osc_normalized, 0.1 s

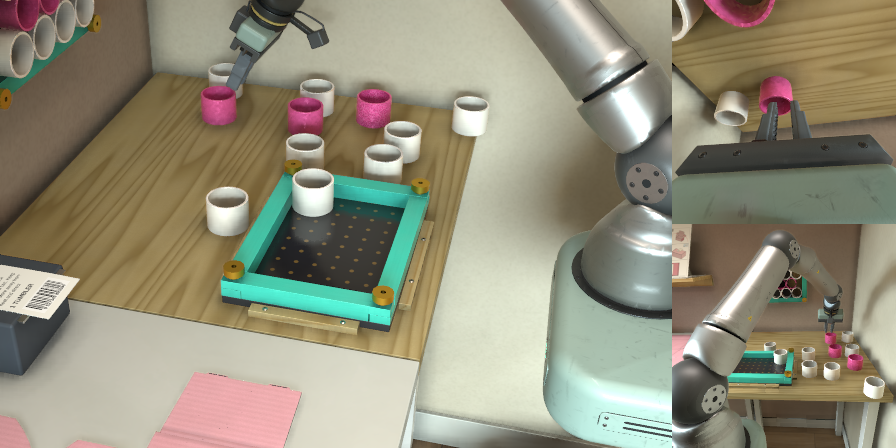R 674 -329 86, 44 -2 -90, 6 100 1, 16. Camera 203 1015 747, 18 -81 -55, -97 -23 3

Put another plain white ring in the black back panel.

[0.084, -0.110, -0.002, -0.004, 0.008, -0.010, 0.70]
